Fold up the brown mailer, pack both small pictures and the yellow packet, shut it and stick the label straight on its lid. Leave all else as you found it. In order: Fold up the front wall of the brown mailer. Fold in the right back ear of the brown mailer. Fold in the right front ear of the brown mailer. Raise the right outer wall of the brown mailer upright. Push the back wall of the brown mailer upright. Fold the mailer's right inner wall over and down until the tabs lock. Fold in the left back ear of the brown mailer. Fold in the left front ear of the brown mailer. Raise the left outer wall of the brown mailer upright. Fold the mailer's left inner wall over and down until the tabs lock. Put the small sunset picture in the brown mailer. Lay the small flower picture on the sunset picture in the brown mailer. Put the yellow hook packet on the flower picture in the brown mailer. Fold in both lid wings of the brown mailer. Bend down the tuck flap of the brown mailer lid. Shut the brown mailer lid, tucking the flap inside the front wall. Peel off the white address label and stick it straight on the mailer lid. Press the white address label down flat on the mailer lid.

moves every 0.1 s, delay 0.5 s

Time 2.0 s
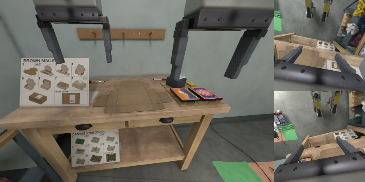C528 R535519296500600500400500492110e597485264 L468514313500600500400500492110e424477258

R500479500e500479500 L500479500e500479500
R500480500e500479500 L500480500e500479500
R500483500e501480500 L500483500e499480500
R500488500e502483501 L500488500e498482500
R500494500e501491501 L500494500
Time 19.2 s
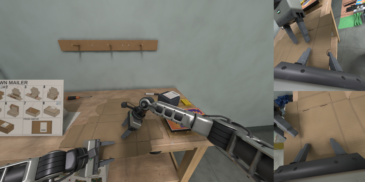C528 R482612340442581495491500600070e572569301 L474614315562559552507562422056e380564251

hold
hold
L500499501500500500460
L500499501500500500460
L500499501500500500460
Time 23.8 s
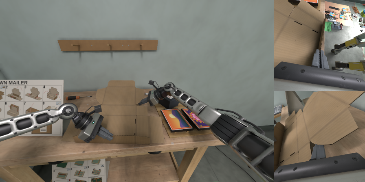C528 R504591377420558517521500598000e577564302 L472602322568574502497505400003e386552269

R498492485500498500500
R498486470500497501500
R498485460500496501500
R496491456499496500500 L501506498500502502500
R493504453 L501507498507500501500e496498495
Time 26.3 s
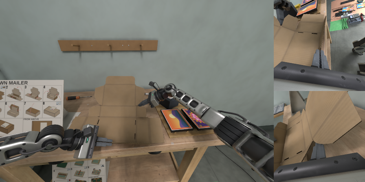C528 R505595376420558517520499598000e578566300 L472604317568563537497552415003e379552256

R508504494
hold
hold
hold
hold
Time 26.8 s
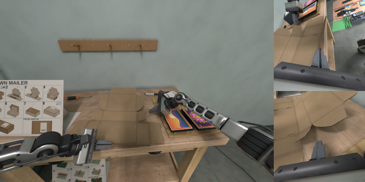C528 R524607373431565531524480595000e592570292 L472605316569560540497558418003e378553253

hold
R500501501
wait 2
R500500501
hold
R490504499502499498500 L500505499
R471511496505497494500 L500505500
R464509490506496492500
R475498483507496491500
R485486480507496491500
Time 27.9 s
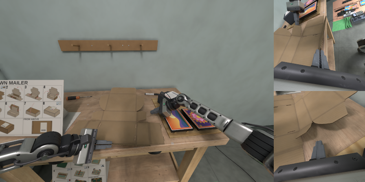C528 R525607372431566531523479595000e595570290 L472605316569560540497558418003e378553253

R484477483506496490500
R477477489504496491500 L500505500498500501500
R470483493502497495500
R469491497
R475498500 L500505500498499501500
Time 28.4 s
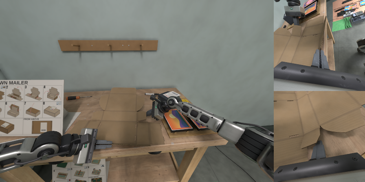C528 R514609368437570533516469594000e592570292 L472605316569560539497557418003e378553253

R489500497
R507499488500499500500
R520497481
R525496479
R527496475 L501505500499499501500
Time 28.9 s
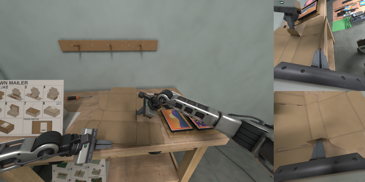C528 R501600362443574535507462592000e588565297 L472605316569560540497557418003e378553253

R533498468500499500500
R536502461 L500505500498499501500
R534505457 L500505500
R527509454499499501500 L500505500498499501500
R519512452
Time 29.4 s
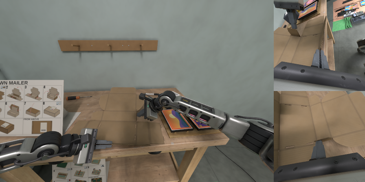C528 R505599355443574535506461592000e594565294 L472605316569560540498557418003e378553253

R511516451499499500500 L500505499498498501500
R504518453
R493518460500499500500 L500505500
R480514472500499500500
R473509491 L500505500498499501500
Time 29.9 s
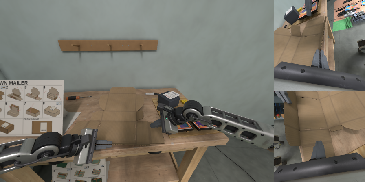C528 R522600334442574535505461592000e614562276 L473605316569560541498557418003e378554253

R472502515e477517527
R478495529500499500500 L500505500498499501500
R486487530
R488484527 L500505500498499501500
R481484525500500500500 L500505499498499501500
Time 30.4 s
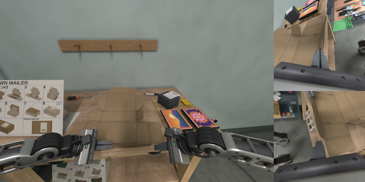C528 R521608312442574534504461592000e619564266 L473605316568560542499557418003e378554253

R475488519500499500500
R474492511
R478497505 L500505499498499501500
R483500502
R501502499
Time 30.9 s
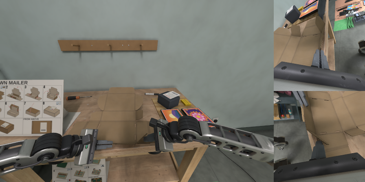C528 R510604323442574533503462592000e609568279 L473604316567560543501557418003e378554253

R529504497500499500500
R549506494499501503500 L500505499498499501500
R553505492496505509500
R542508482494508512500
R525512469494508513500 L500505499498499501500
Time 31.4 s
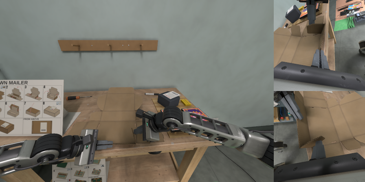C528 R498601329441574532502462592000e598570288 L473605316567560543501557418003e378555253

R507514466493507514500
R494512475492506514500
R490508487493504511500e502503494 L500505500497499501500
R494504495e500501500
L500505500498499501500
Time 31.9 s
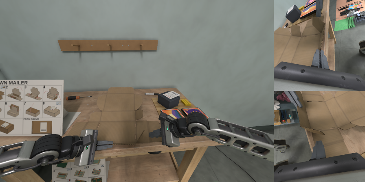C528 R519603324436569533511467594000e617564270 L473605316567560544502558418003e378555253

R500501501500500500500
hold
L499505500
R498501501498502503500 L498498500498499498500
R494503502494506508500 L495486500498500493500
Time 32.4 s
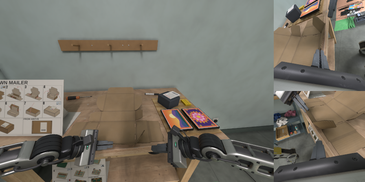C528 R519608313426559532525481595000e622563261 L474604316566560544502557418003e378555253

R492505502491508512500 L493473500499500487500e492482487
R492506502491509513500 L492467501500500485500
R493504509493507510500 L494474501501499488500
R495502521 L497487501
R497500531499501501500
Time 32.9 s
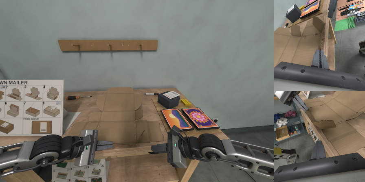C528 R518608313425558532527482595000e621564261 L473604315566560544503557418003e378555252

R498500533 L500500500
R499500526 L502507500500500502500
R500500512 L505520500500500508500
R501499503500499499500 L508529500500501512500
R500495500500496499500e500493505 L508532500499502513500
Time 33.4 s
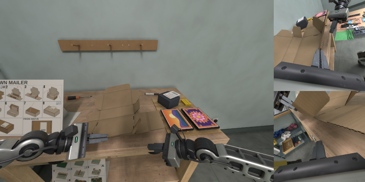C528 R514610318420549535540500592000e619569262 L470592316576547544514555418003e374549246

R496490500500493499500 L506525500499503511500
R490484499500490499500 L503513499499504506500
R486483498500489500500 L500507498499504502500
R485485498500490500500 L499505498498504501500
R486490500500491501500 L499505500494504501500
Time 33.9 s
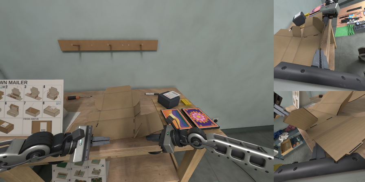C528 R514610328420549534539500592000e616570268 L472599316571554544508556418003e376551250

R488494502500493502500 L499505503488504501500
R492496501500496502500 L500505504484504502500
R497498499 L500505504482504503500
R499500498500501501500 L500506504481504503500e511496522
R500501497500503500500 L501506504481505503500
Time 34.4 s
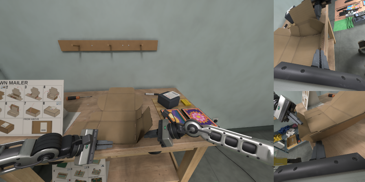C528 R509604327416550520524500597000e613569273 L473605316568560542500557418003e378553254

L501506503481504503500
R499501499500501500500 L501506503482503503500
L502506503482503503500
L502506503482503503500
L502505501485503503500
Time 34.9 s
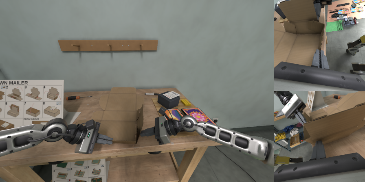C528 R506602327414549515518500598000e611570275 L473603319569568524496537407003e381550261

hold
hold
hold
R501501521499498500540
R501501542498496500540
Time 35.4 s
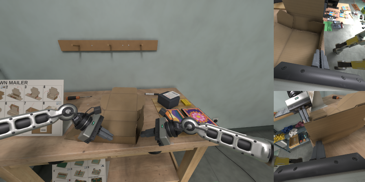C528 R506602326414549518520500598000e611569275 L473602322568573501493507401003e387549270

R501500551498494501540
R501500549498494501540
R499503541498494500540
R497507533498494500530
R496509529498493501500
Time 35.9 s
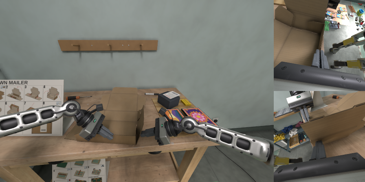C528 R506602329414549516519500598012e610570276 L473602323567574496493502400003e388549272

R496510527498493501500
R496512522498495501500
R495513515499495501500
R493509509500491500500
R490502503500486500500
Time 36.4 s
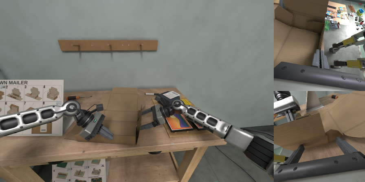C528 R506603352413549504507504600110e594573289 L473602323567574496493501400003e388549272

R489497496501487500500
R490494489501491500500
R491492481502492500500
R491486478503492501500
R494486477502496501500
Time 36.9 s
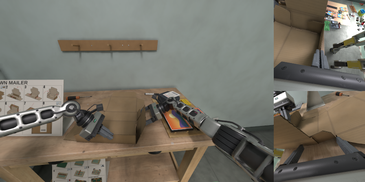C528 R505609361412547491493507600110e575572299 L473602323567574498495502400003e388549272

R497490477501501501500
R500496477501505500500
R501500478500506500500
R501504485
hold
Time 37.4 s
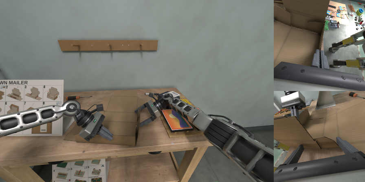C528 R501604356415547478476502597110e572569301 L472602322566575495492500400003e388549272

hold
R501504498500501499500
R504502499502503500500
R509501501503510500500
R513501502502516500493
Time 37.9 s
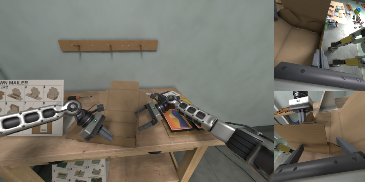C528 R501600347413547485482498598110e586573294 L473602322566575492489500401003e389549273

R514503500499517499500
R511507497496516499492
R511511496494516498500
R510514495492516498500
R508514497492512498500
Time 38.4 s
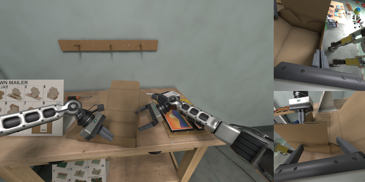C528 R502599347412546491486493599110e590574291 L473602321566575492488500401003e389549273

hold
hold
R500507499500501496500
R499501499506499495500
R498500500506500496500
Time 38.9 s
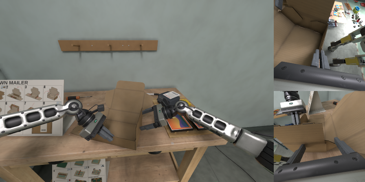C528 R507598346412546512509492599098e601573284 L473603321566575491486500401005e389549274

R499501501502504498496
R501504501497509500500e507494497
R501505501494512501500
R501504501496509501500
hold
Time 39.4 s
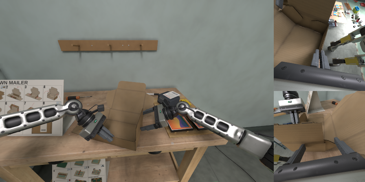C528 R507598346413547514509488599096e602573283 L473603321566575490486499401006e389549274

R500502501499501500500
hold
hold
R501510510492499501512
R502518519485497503518
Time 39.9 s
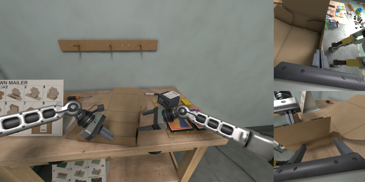C528 R508599346416548523521490597092e605571282 L473603322566575494490500400003e389549273

R500521520487496502500
R498519516493496500500
R496515511496495499500
R495509508497493499500
R493504505499489500500
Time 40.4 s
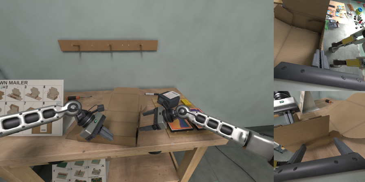C528 R508601347415549521521495598101e603571283 L473603322566575494490501400003e389549273

R492501503500486500500
R491501501500484500500
R491500501501484500500
R493499501501490500500
hold
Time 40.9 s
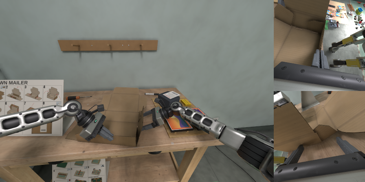C528 R507610354414550504511510599110e591575290 L473603322566575494491500400003e388549273

R498500500
hold
R498500500500500500500
R496498501500497501500
R493495501501493502500
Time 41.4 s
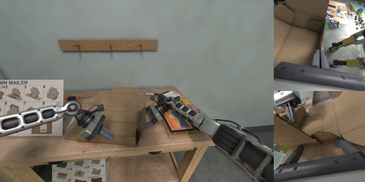C528 R504610355415550483486510599110e577572298 L473603322566575495492500400003e388549272

R492491498503492503500
R493489493504493503500
R496488490503497503500
R498488488502501502500
R499489486503504501500
R499490484503505501500
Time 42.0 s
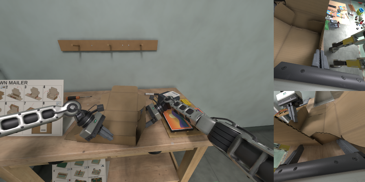C528 R503609356415549479481509598110e573570300 L473603322566575496493501400003e388549272

R500493484502506501500
R500495484502505501500
R500497490502503501500
hold
R500500499
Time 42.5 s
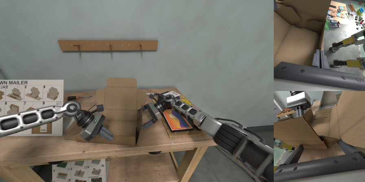C528 R502604350415547479477503597110e580572297 L473603322566575495492501400003e388549272

hold
R500498499500500500500
R500489498500504500500
R499479497500509500500
R495475498500513500500
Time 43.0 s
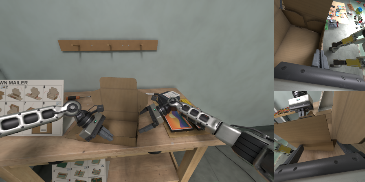C528 R502601345413547487485500599110e589574292 L473603322566575494490501400003e388549273

R490480500501515500500
R485494502501515501500
R485506503500515500500
R489509502499516498500
R494508500498517495500
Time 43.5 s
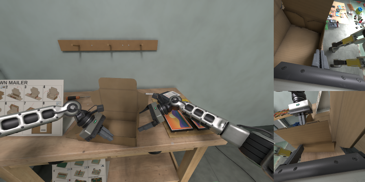C528 R502596344412548494494500600110e593572290 L473603322566575494490501401003e388549272

R500508500498518493500
R506509502498518491500
R509510502497517491500
R509510501497517490500
R508509499496517490500
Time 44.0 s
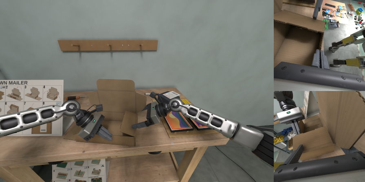C528 R498593345415550517520501598110e599569288 L472603322566575494491500400003e388549272

R507507498495516490500e494495507
R507507498494516490500
R507506498494516490497
R507506498493516490500
R507505498493515490500
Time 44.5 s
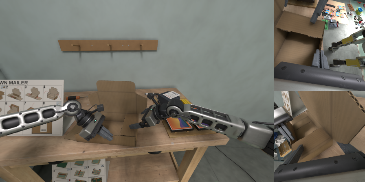C528 R500595344431562537548502587110e601564289 L473603322566575494491500400003e389549273

R507505497493515490500
R506505496493516490497
R504505495492516492500
R502506495491516493493
R500506495490515494500
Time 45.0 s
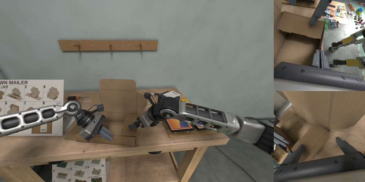C528 R503596342453576544571503570107e597562293 L473603322566575494491500400003e389549273

R499505495490515494494
R499505494490516494500
R499504494490516494493
R499504495491516495500
R498504496492516496492
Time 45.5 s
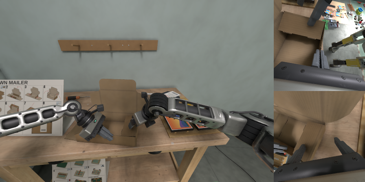C528 R504596339475587542588502548097e588560299 L473603322566575494491500400003e388549273

R496505497493517497500
R496505498493518498490
R495505499494518499500
R496505499494517499500
R497504500496511499500
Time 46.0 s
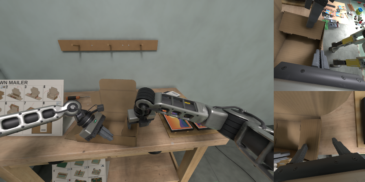C528 R503597335492595531598501522076e577560303 L473603322566575494491500400003e389549273

hold
R501503501
hold
R501504502501500499490
R498509507503500499500
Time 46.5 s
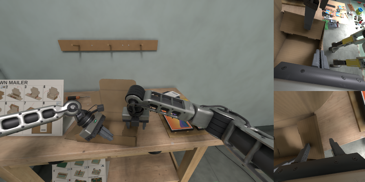C528 R500598334501598521600501492065e568560305 L473603322566575494491500400003e389549273

R496515513505501499487
R497518516509501498500
R500518516512500498489
R503517514514500498500
R506515514515500498480
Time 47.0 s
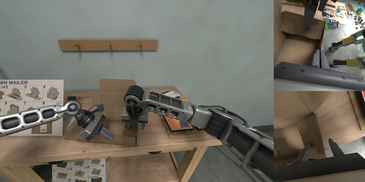C528 R500599334501598522600501490056e567561305 L473603322566575494491500400003e389549273

R509510512515500498500
R509508511514501498490
R510508510509502498490
R508508507504502497490
R507509506501502497491
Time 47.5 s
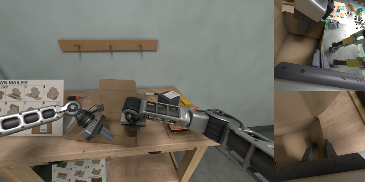C528 R499607341504592540599500490026e567563304 L473603322566575495491501400003e388549273

R506509506501502497492
R505508506500502497494
R504508506500502497495
R503508506500502498495
hold
